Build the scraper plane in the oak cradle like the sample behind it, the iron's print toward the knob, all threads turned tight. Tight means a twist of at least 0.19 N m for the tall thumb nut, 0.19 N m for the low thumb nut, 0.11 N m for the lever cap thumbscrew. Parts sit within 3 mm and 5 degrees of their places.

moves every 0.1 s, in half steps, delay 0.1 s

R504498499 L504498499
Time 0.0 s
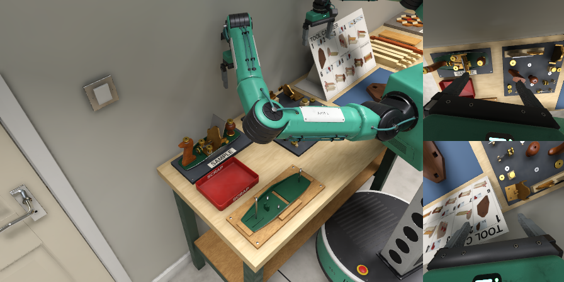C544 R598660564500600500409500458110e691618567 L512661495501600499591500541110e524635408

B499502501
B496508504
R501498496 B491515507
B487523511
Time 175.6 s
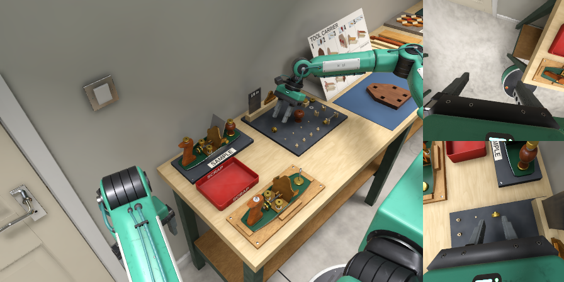C544 R550705491460585466435499576038e663651496 L453661332501600499572500570110e493636254

R507520505490500512500
R504518501
R502510498
R502504498
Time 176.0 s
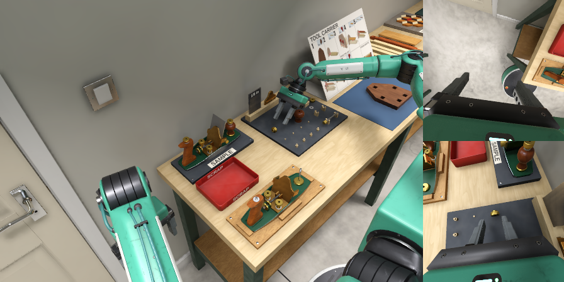C544 R551709492453579461435499576038e669658497 L452661332501600499572500570110e493636254

hold
hold
R502500500498500502500
R500500500495500505500
R498504500493500507500
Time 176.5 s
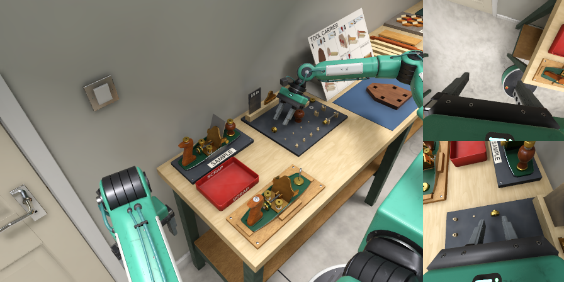C544 R551709492452578460435499576038e669659497 L452661331501600499572500570110e493636254

R498506500492500512500
R493512497490500512500
R489516494490500512500
R486522488493500507500
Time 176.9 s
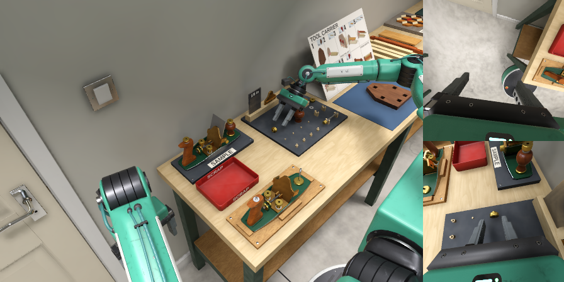C544 R549711492447573456435499576038e670662497 L453661332501600499572500570110e493636254

R483522485
R485516484
R490512490
R497506494
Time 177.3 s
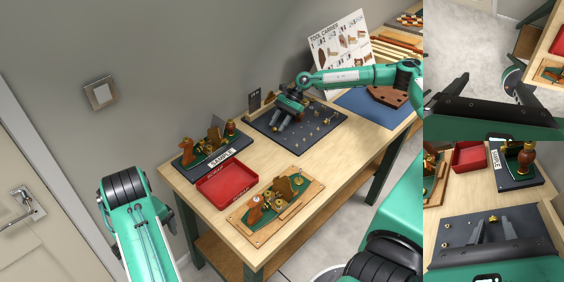C544 R545716489445569453435500576038e667666497 L452661331501600499572500570110e493636254

hold
hold
R502498500500500500462
hold
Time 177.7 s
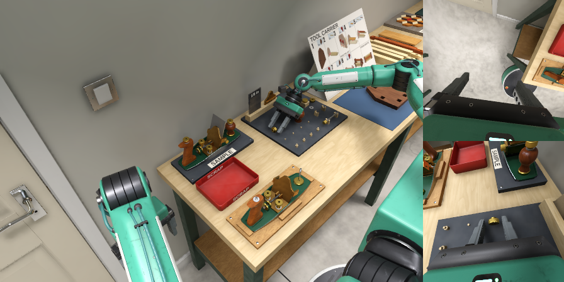C544 R545717488445570454435500576038e667666497 L453661332501600499572500570110e493636254

hold
hold
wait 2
R502486500
R502474500504498501500
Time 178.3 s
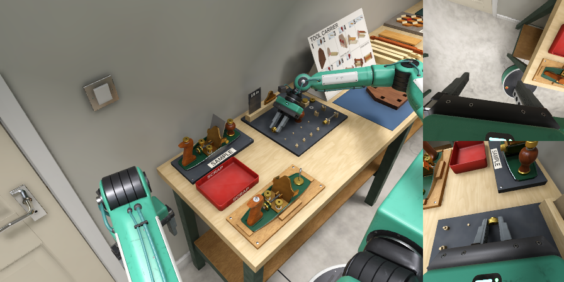C544 R545717488445570453435500576023e667666497 L452661332501600499572500570110e493636254

R502472502524496498500
R502478502544492494500e494448499
R502484502559488489500e483434497
R502490502567486486500e473430495
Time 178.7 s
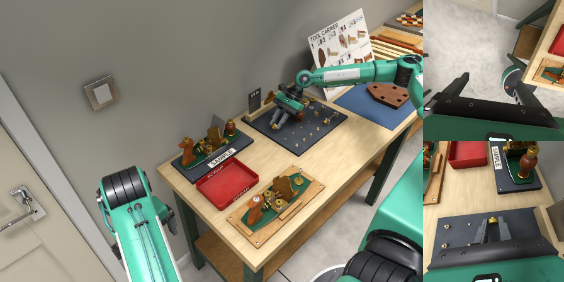C544 R545712489448577464432488573023e667660497 L453661332501600499572500570110e493635254

R502492500566484482500e464434492 L502498500
R502490500560484481500e455436490
R504494499549486481500
R502494498542488482500
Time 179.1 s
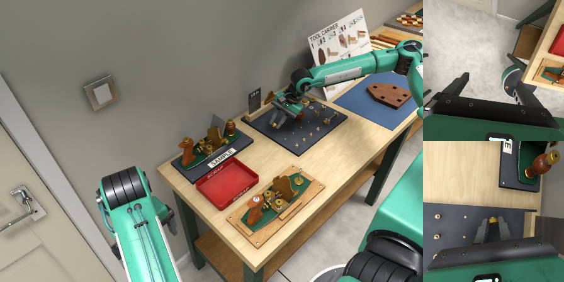C544 R545710489460592500422466552023e660645495 L452661332501600499572500570110e493635254

R502496498532490484500
R504496497528492485500
R504496497531490480500
R503496495538488473500
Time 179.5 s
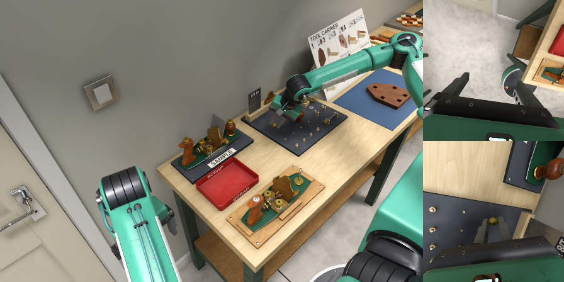C544 R545709489472593525413464534023e649636492 L452661332501600499572500570110e493635254

R503498495547484465500e417456470
R503500495550484461500
R506502497546486459500
R506506501540488460500
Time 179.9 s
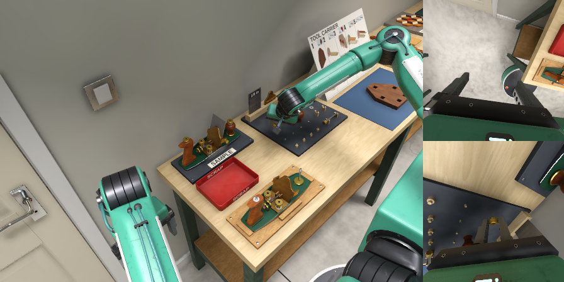C544 R545709488491584554403481514023e630627485 L452661331501600499572500570110e493635254

R506512501529492468500
R506518501519496480500
R504518501510498490500
R502514500
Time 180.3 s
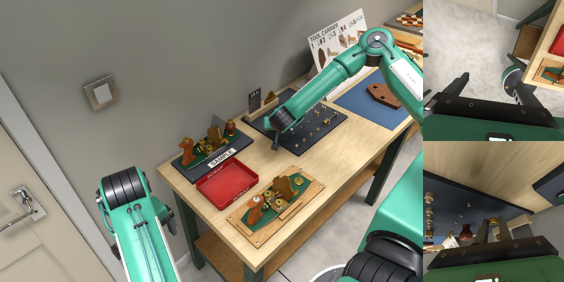C544 R546712488503573569400498507023e621627481 L452661332501600499572500570110e493635254

hold
R504500499498500500500
hold
hold
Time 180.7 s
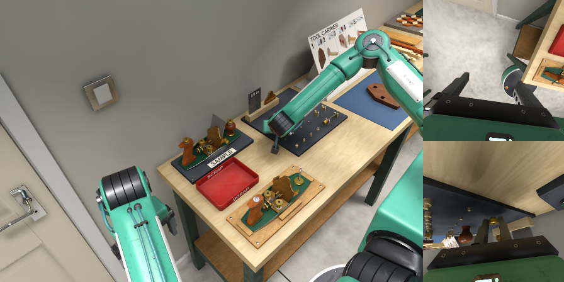C544 R546714488504572570400500506023e619628480 L452661332501600499572500570110e493635254

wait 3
R502504498
R503508495
R503510495
R502510498498500500500
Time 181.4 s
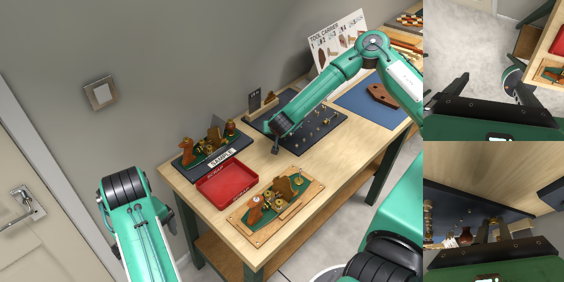C544 R546715487504572569400500506023e618628480 L452661331501600499572500570110e493635254

R502508502
R503506506e496500499
hold
hold
